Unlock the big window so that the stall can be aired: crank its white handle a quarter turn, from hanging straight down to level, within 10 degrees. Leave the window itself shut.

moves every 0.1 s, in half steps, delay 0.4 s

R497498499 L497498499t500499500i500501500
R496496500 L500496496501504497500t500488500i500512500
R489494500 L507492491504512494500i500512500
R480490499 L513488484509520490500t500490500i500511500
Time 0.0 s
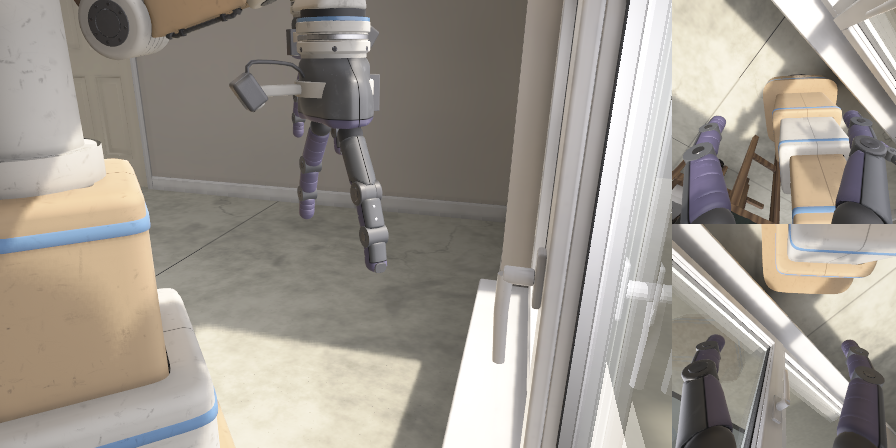C519 R501540358500600500458500591126t500426646i500574647e531446322 L495529420500600500542500409126t500575646i500426647e432491430

R474484499e497492516 L519486478513528484500t500493500i500511500
R471482498e498480524 L522484474514532482500t500494500i500511500
R471480498e497476527 L524484474514534482500t500495500i500511500
R474478499 L525484476515534484500t500494500i500511500
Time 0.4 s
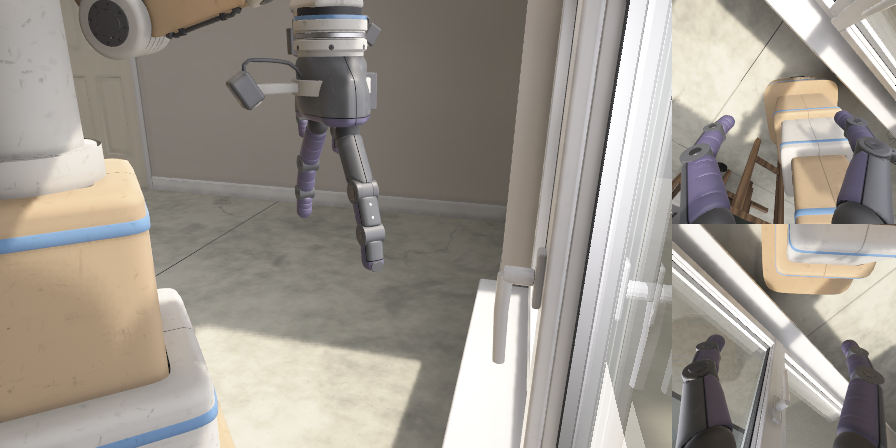C519 R500539358500600500458500591126t500426646i500574647e531446322 L497528419502600502537501407109t500563646i500437647e432491430

R476478498e497482520 L523484476513534482500t500493500i500511500
R474478499e497476525 L524484474513536482500t500492500i500511500
R476476498e495474526 L524484472514536482500t500492500i500511500
R477476500e495478521 L522484474514534482500t500492500i500512500
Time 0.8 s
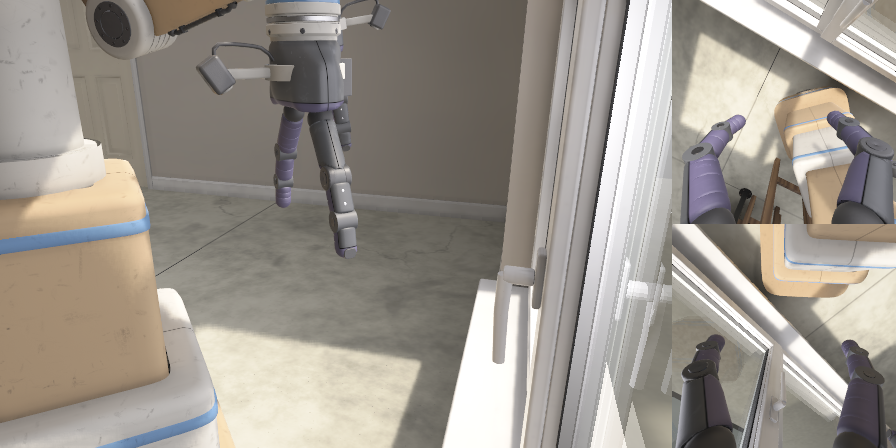C519 R494535358500600500458500591126t500426646i500574647e530442327 L503525413517598512513509401086t500555647i500452647e434490433

R478476500 L522484474514534482500t500492500i500512500
R478476500 L524484474513534482500t500493500i500512500
R482476498e496478517 L525484476513534482500t500489500i500513500
R482474498e496470519 L523484476514534482500t500488500i500513500
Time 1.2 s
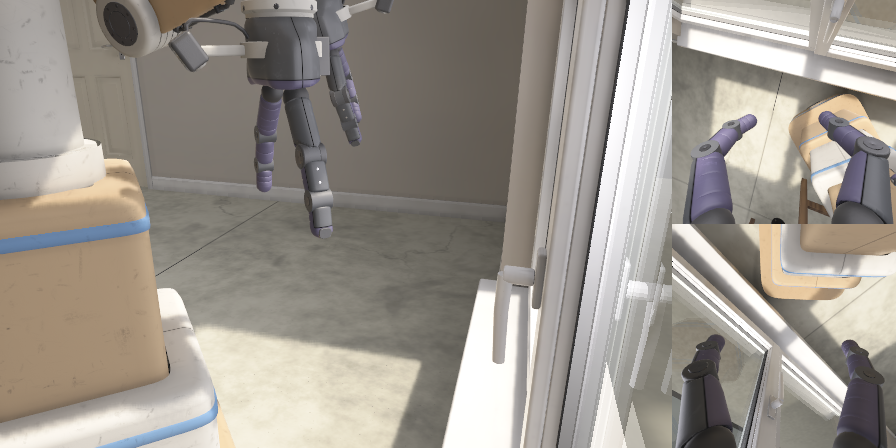C519 R490532358500600500458500591126t500426646i500574647e529438332 L508522408531594515492518402066t500546647i500463647e436489435

R482474498e494468519 L523484476514534482500t500487499i500506499
R484474497e493474515 L524484474513534484500t500487499i500505499
R485474499e496476512 L525484476513536484500t500487500
R487474499e495476510 L525484476514536482500t500498499i500508498
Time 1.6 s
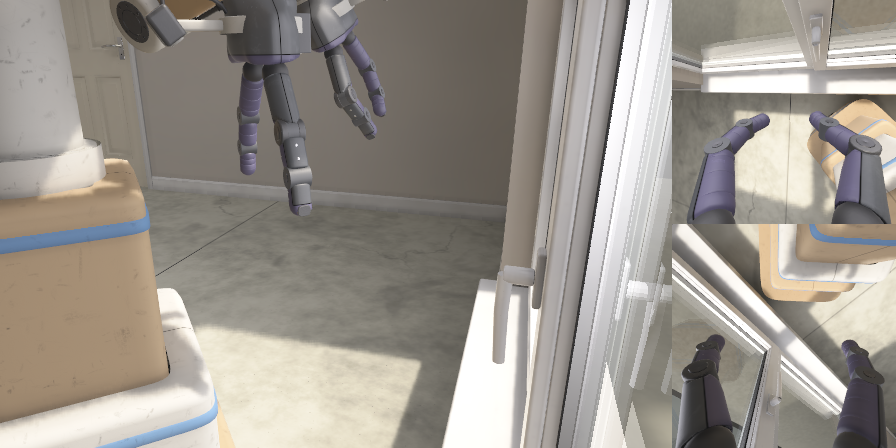C519 R486526357500600500458500591126t500426646i500574647e528433337 L514519403548586515470533411035t500532647i500480647e440487440

R487474501e494468513 L523486476514534482500t500491496i500520492
R489472500e495464510 L525486476514534482500t500495499i500505499
R489472500e495464510 L525484476513536482500t500488497i500510496
R490472497e496468506 L525484476513536482500t500502501i500493503
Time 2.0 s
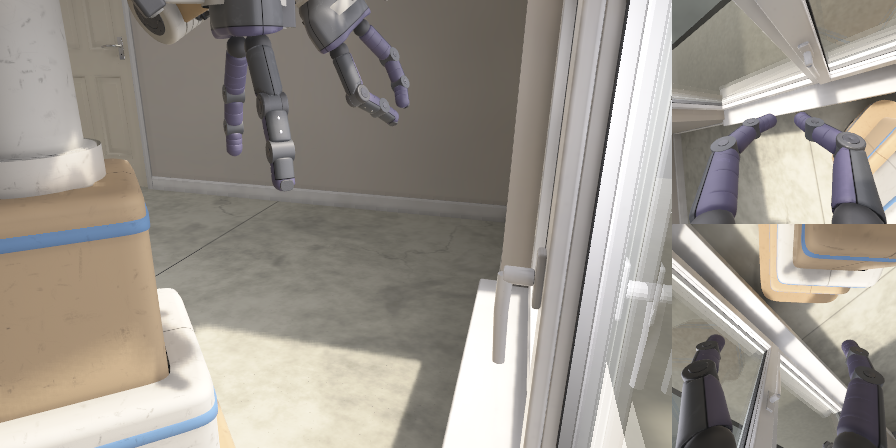C519 R483522357500600500458500591126t500426646i500574647e526428340 L520516398561578510454546424016t500518646i500486646e445483445

R493474498 L523486476513534484500t500504502i500490504
R495474498 L522486479513530484500
R497480499 L514488482510524488500i500494502
R497488499 L509492490506514493500
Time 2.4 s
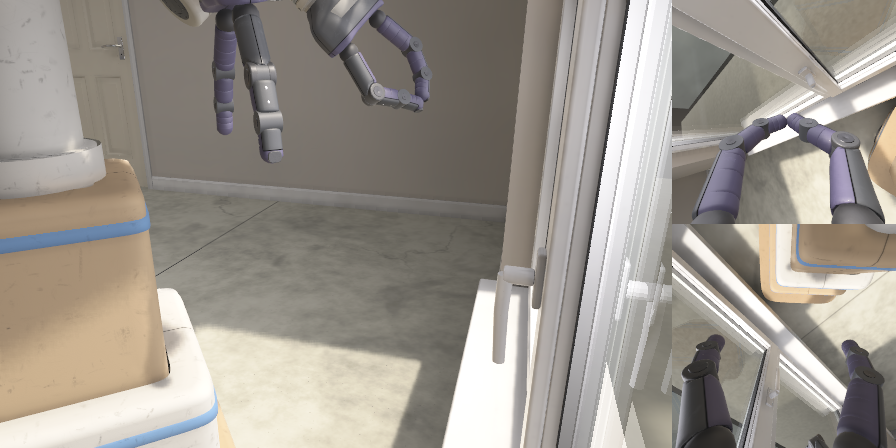C519 R482517357500600500458500591126t500426646i500574647e525422342 L525513393571570502445558440000t500510643i500496643e450478450

hold
L497498499500502500500i500499500
hold
L497496499
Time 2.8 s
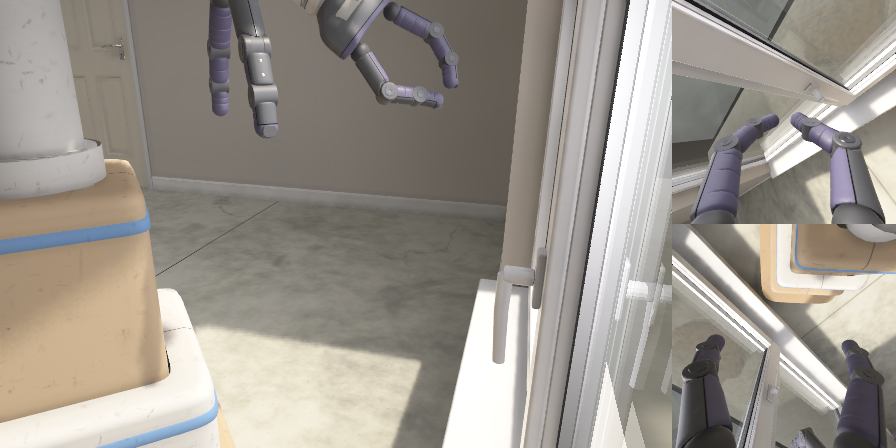C519 R481513357500600500458500591126t500426646i500574647e524417343 L530511389578563494441569457012t500515646i500487647e456470454

hold
R497496499
hold
R496496500
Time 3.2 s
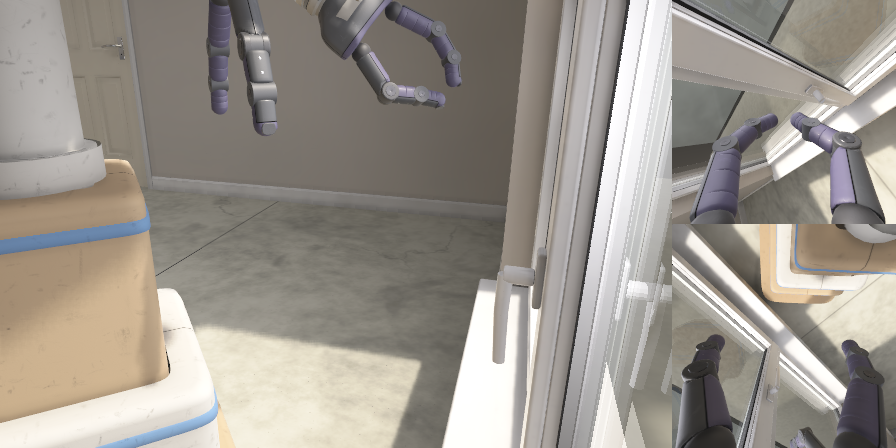C519 R481512357500600500458500591126t500426646i500574647e524417343 L530511389577563493440569458013t500515646i500485647e457469454

hold
hold
hold
R499500498 L497502499
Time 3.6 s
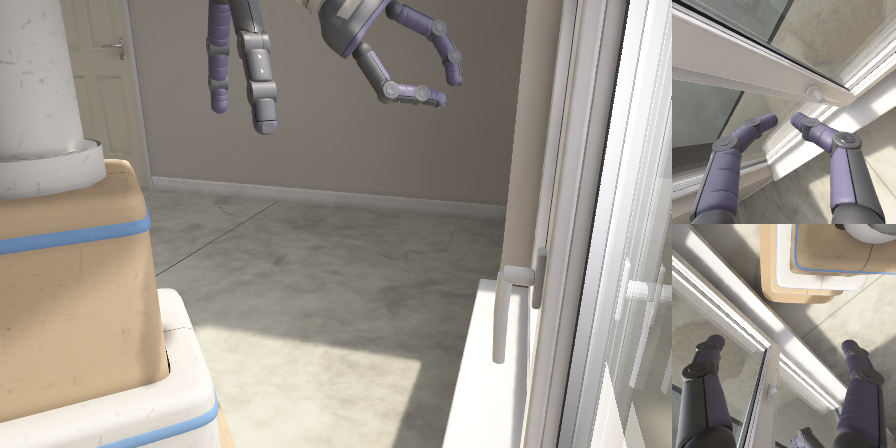C519 R481512357500600500458500591126t500426646i500574647e524417343 L530511389577563493440569458013t500515646i500485647e457469454

R499508498e504516494 L497508499e493518498
R497518499e506532493 L499518498e488536496
R497528499e506546493 L497528499e483552496
R497536499e507552495 L497536499e485556495
R497544499e505560496 L497546499e488558496
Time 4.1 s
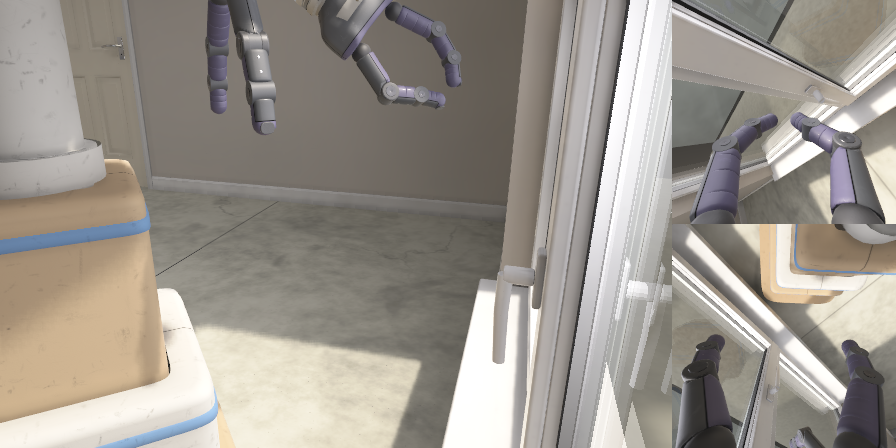C519 R481513357500600500458500591126t500426646i500574647e524418343 L530512389577563493440569458013t500515646i500485647e456470454

R497552499e505568496 L500552500e490558495
R500550500e505564496 L497550499e492556495
R497544499e505556496 L497544499e492554497
R497542499e504552499 L497542499e492554497
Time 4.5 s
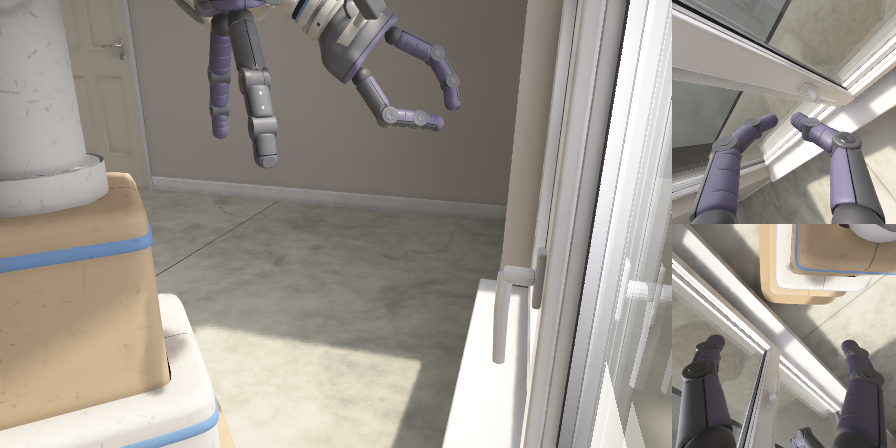C519 R481521357500600500458500591126t500426646i500574647e525429342 L530520389577563493440568458013t500515646i500485647e453482453

R497538499e504548499 L497538499e495552498
R497540499e504550499 L497540499e495552498
R497542499e504550499 L499540498e495552498
R497544499e506554498 L499544498e494554496
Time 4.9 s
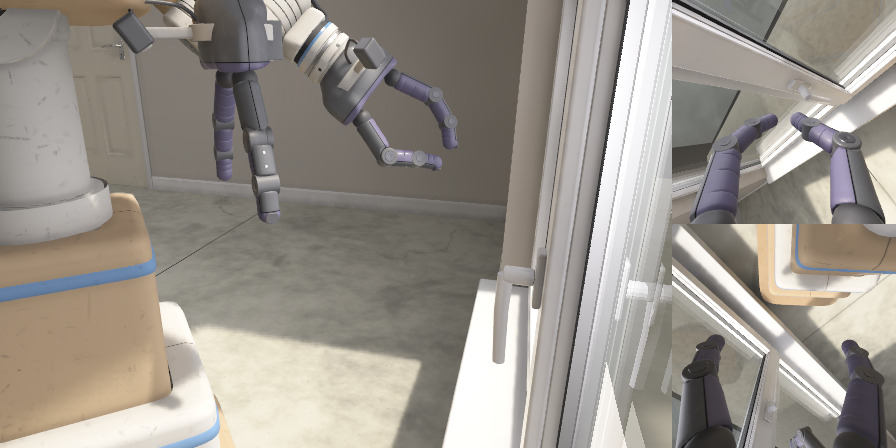C519 R481530357500600500458500591126t500426646i500574647e526438342 L530529389577563493440569458013t500515646i500485647e452490452

R499544498e506554498 L497544499e494554496
R499540498e506550498 L497540499e495550498
R498542501e504550499 L497542499e495550498
R498540501e504548500 L498538501e497548497
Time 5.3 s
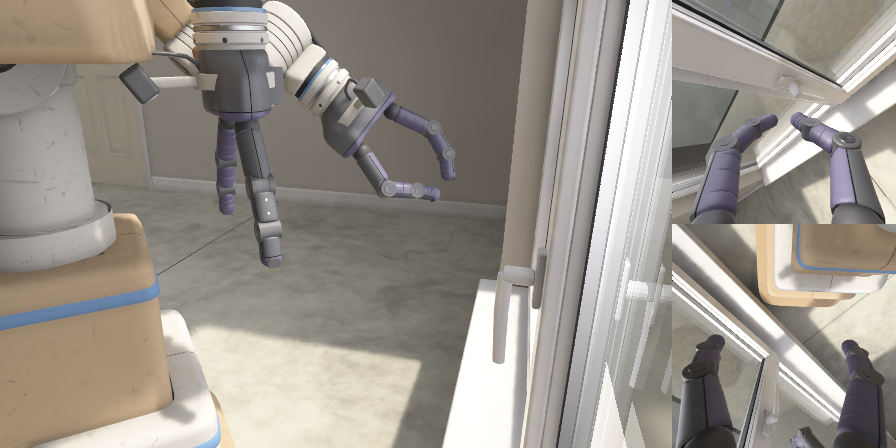C519 R481541357500600500458500591126t500426646i500574647e526452342 L530540389577563493440569458013t500515646i500485647e451504451

R497540499e504550500 L497540499e495550498
R497536499e504546500 L497536499e497550497
R497540499e504550500 L497540499e497552497
R498544501e504552500 L500542500e497552497
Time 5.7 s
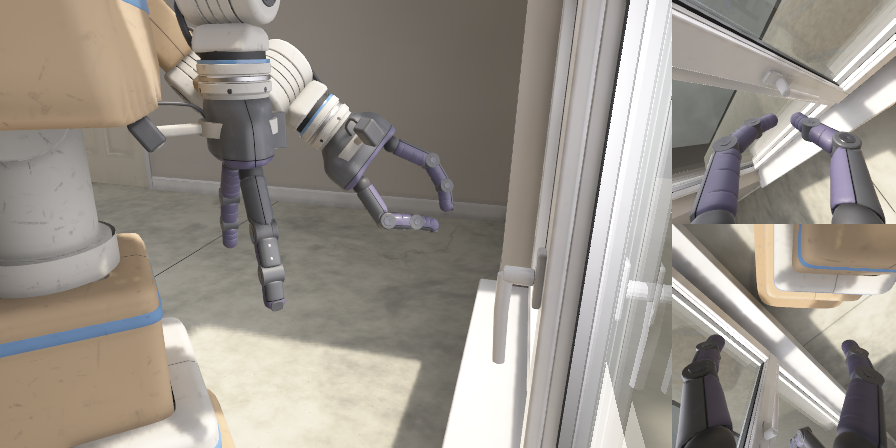C519 R481550357500600500458500591126t500426646i500574647e527462343 L530549389577563493440569458013t500515646i500485647e450514451

R497546499e504554500 L500546500500500500500e497552497
R499540498e504550500 L498542501e497552497
R499540498e506552500 L497540499e496552495
R498538501e504550500 L497538499e498550494
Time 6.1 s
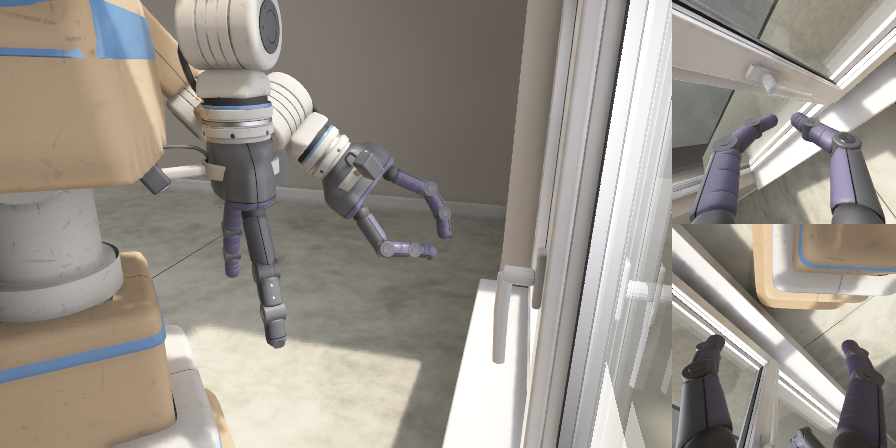C519 R481558357500600500458500591126t500426646i500574647e527472343 L530557389577563493440569458013t500515646i500485647e450524450

R498536501e504546500 L497534499e498550494
R497528499e505540502 L497528499e500550494
R499518498e503526503 L499516498e497538493
L499506498e495522491
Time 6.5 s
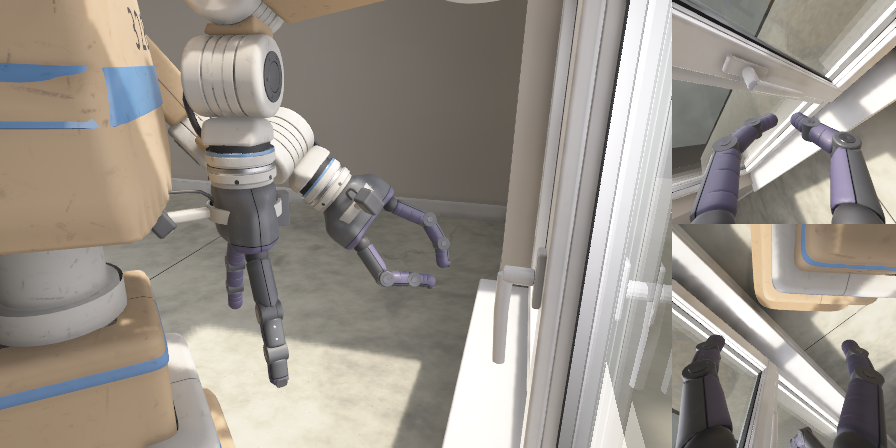C519 R481567357500600500458500591126t500426646i500574647e528483344 L530566389577563493440568458013t500515646i500485647e450534449

Le493508494
hold
R498500501
hold
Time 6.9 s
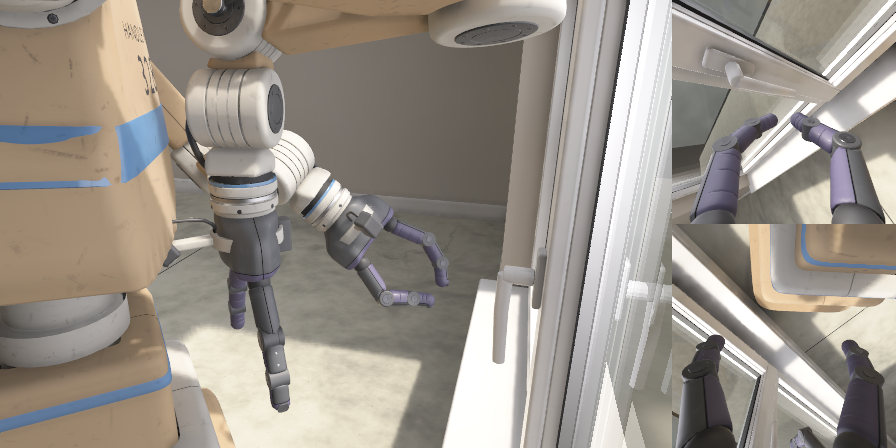C519 R481572357500600500458500591126t500426646i500574647e528488345 L530571389577563493440568458013t500515646i500485647e450541449

L498498501
L514506510503504497500
L536520521504510494500
L556536528507518491500
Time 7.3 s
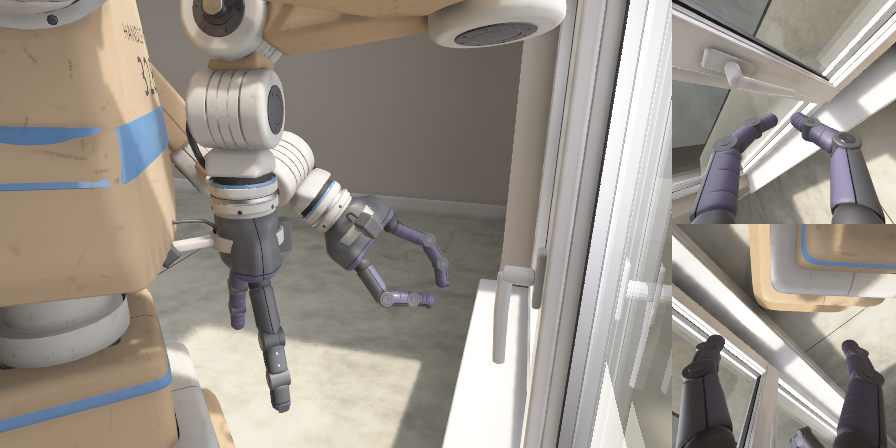C519 R481572357500600500458500591126t500426646i500574647e528488345 L530571389577563493440568458013t500515646i500485647e449542448

L569548530510524488500
L572554522510526486500
L570552510510526486500
L558546501510524488500
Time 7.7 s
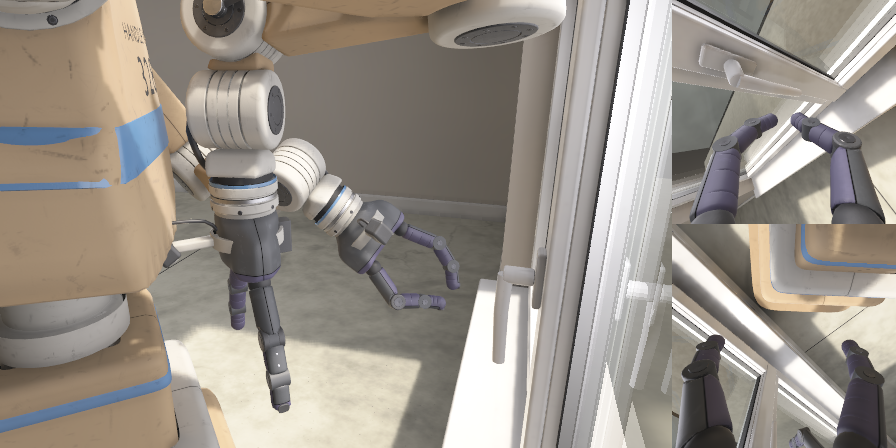C519 R481572357500600500458500591126t500426646i500574647e528489345 L537575392579560490440572464013t500515646i500485647e445545447

L545536494507520491500
L527522486500514496500
L510506477492506501500
L496500467481502505500e508498488
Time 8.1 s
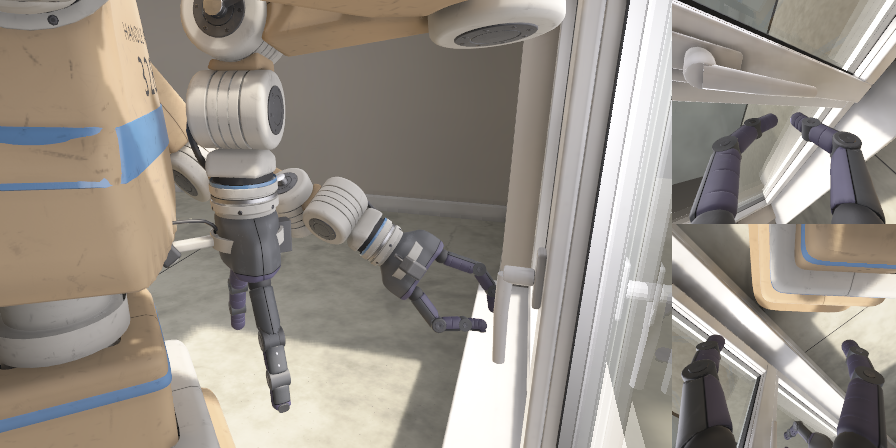C519 R481572357500600500458500591126t500426646i500574647e528489345 L552586395582554480443580480013t500515646i500485647e449543446

L488502464471500507500
L485500461465500509500
L482494447460500509500t500503502
L479484433460502509500t500507503
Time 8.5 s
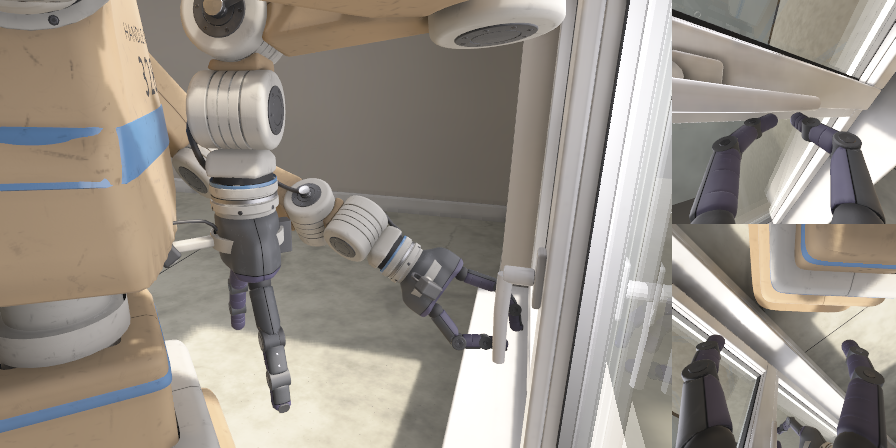C519 R481572357500600500458500591126t500426646i500574647e528489345 L555589391581552473442579479013t500515645i500485647e452541442

L479478427460500509500t500509503
L482472430458500507500t500510503
L483468432458500507500t500510503
L484464435458500507500t500510503
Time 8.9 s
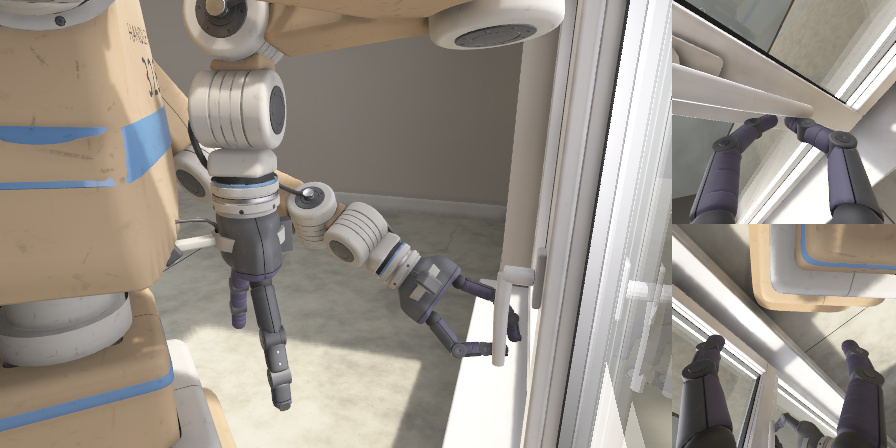C519 R481572358500600500458500591126t500426646i500574647e528489345 L554591388579550464438569462007t500509644i500485647e451543442

L485460437459498509500t500511503
L486456441459498509500
L488452445458498507500t500511503
L490448446458498507500
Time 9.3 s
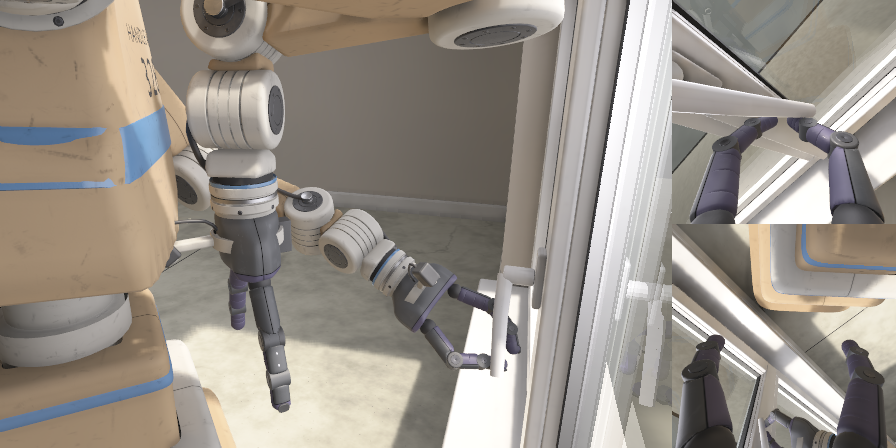C519 R481572357500600500458500591126t500426646i500574647e528489345 L550589379576544452435551444010t500512645i500485647e448545438

L492444450459498509500t500510503
L493440453459496509500t500510503
L495438459459496509500t500510503
L497434463459496509500e501500485
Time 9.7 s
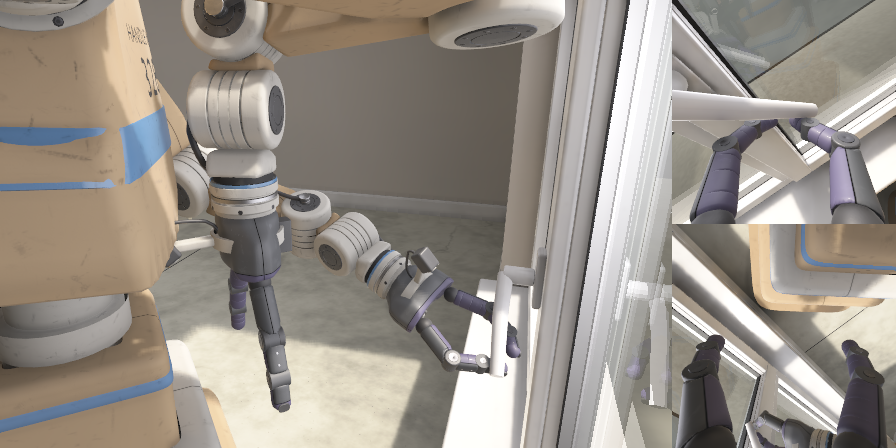C519 R481572357500600500458500591126t500426646i500574647e528489345 L548585373574538445434532432012t500514645i500485647e446547436

L501434468459496509500e505498490
L502434471462494508500e505498490
L504438477466494506500e505496492
L506444481472496504500e508496493
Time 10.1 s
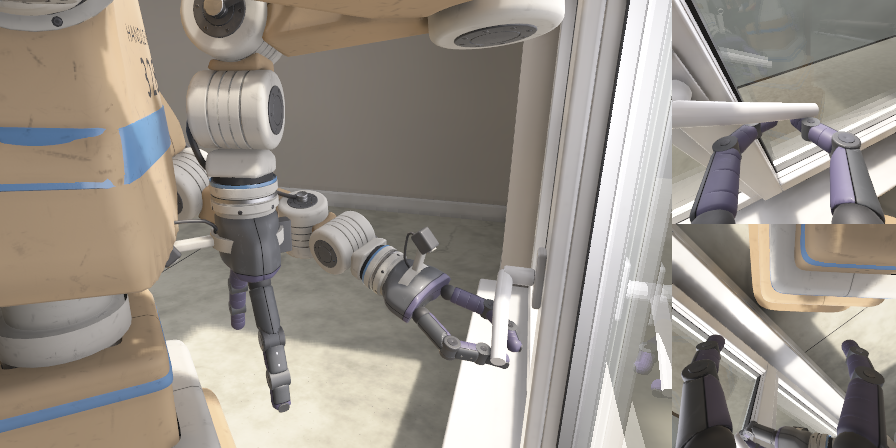C519 R481572357500600500458500591126t500426646i500574647e528489345 L546578368573529438434508426014t500515646i500485647e444548433

L509448484477498502500
L510454486485498501500
Lt500508502
hold
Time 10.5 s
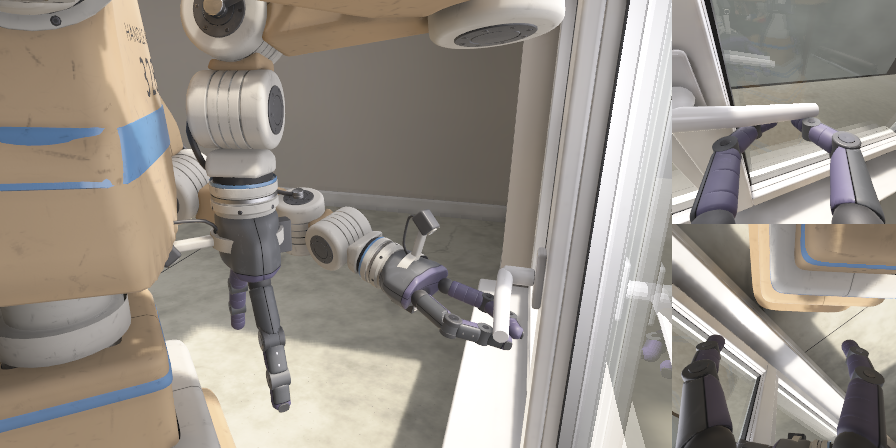C519 R481572357500600500458500591126t500426646i500574647e528489345 L545572365573521435437485424014t500516646i500485647e442549432

hold
L507490491t500517501i500492500
L500510494t500532500i500480500
L477520500496498500500t500544497i500469500e485506506
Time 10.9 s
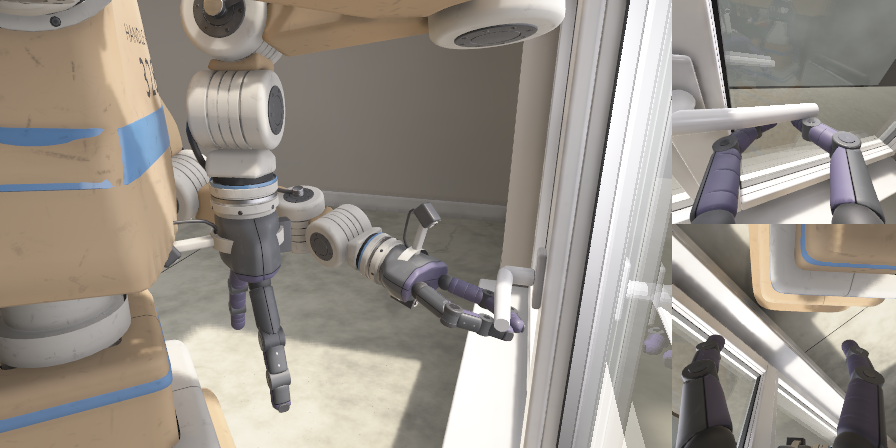C519 R481572357500600500458500591126t500426646i500574647e528489345 L545570365573519434437481425014t500516646i500485647e442549432

L448524515t500551491i500464500
L420516530t500532497i500462500
L406504535t500514502i500473500
L405498536t500499505i500482499
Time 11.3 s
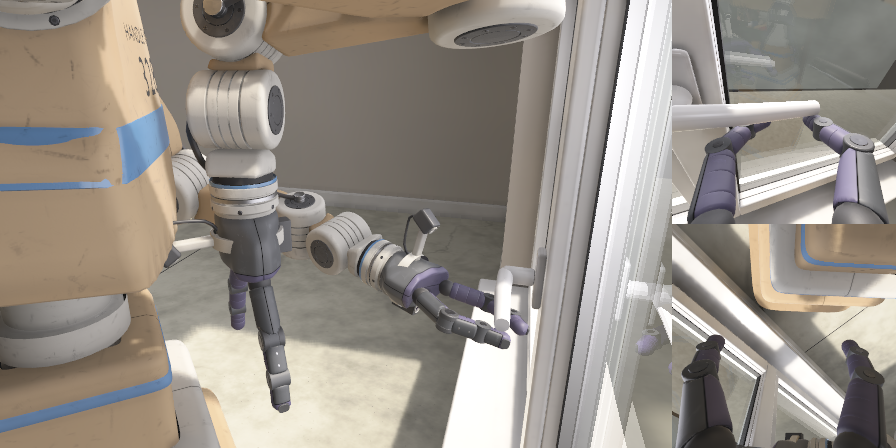C519 R481572357500600500458500591126t500426646i500574647e528489345 L545571364573516434437480425048t500538647i500473647e443549431

L416498532t500497503
L438498521t500499501i500497499
L458498514
L479496506
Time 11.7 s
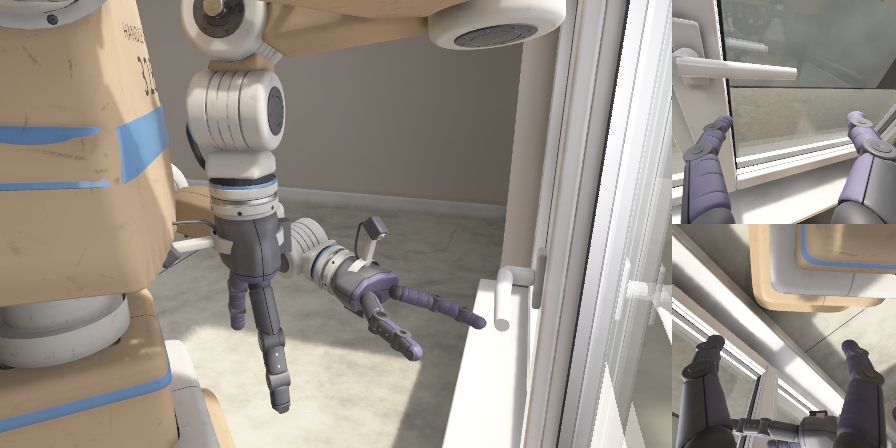C519 R481572357500600500458500591126t500426646i500574647e528489345 L528575370574517435438479424126t500577644i500431648e429553437

Lt500499500
hold
L500498500
hold
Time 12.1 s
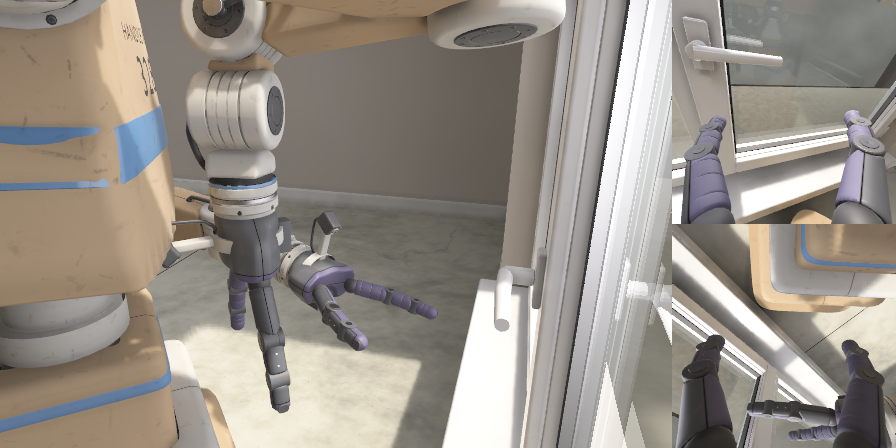C519 R481572357500600500458500591126t500426646i500574647e528489345 L517575374574517435438479425126t500575646i500426647e414555443

hold
hold
hold
hold
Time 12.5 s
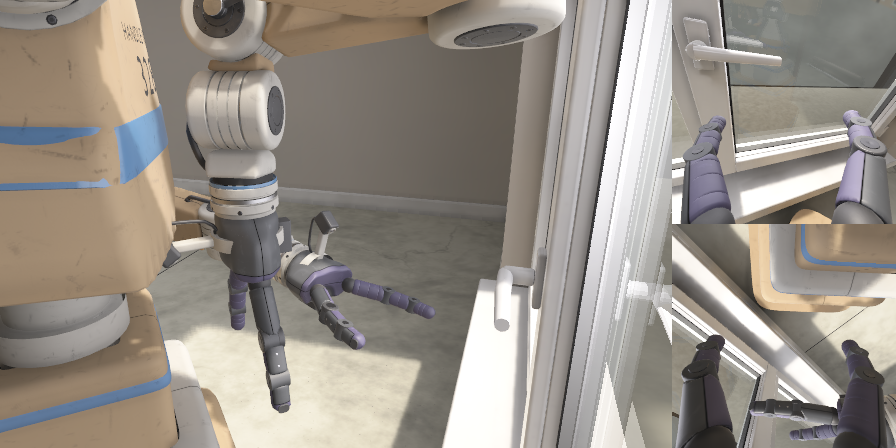C519 R481572357500600500458500591126t500426646i500574647e528489345 L517575374574517434438479425126t500574646i500426647e414555443

hold
hold
hold
hold
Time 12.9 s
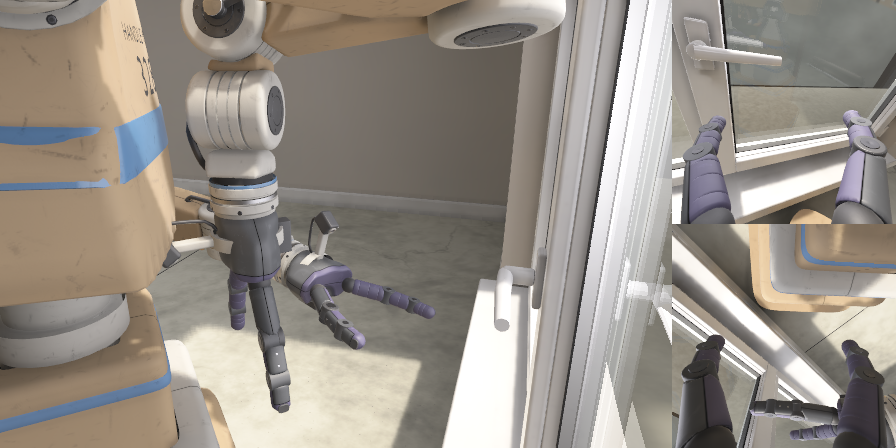C519 R481572357500600500458500591126t500426646i500574647e528489345 L517575374574517434438479425126t500574646i500426647e414555443

done
